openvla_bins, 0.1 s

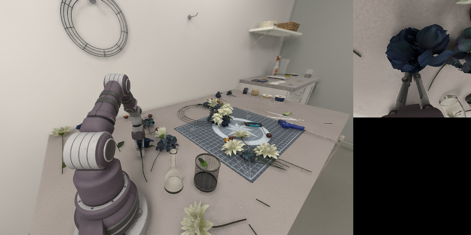R -157 157 607, 6 96 27, 95 -14 29, 2. Camera 419, 0 -90 -43

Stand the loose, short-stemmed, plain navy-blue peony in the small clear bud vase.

128 123 126 128 128 128 0
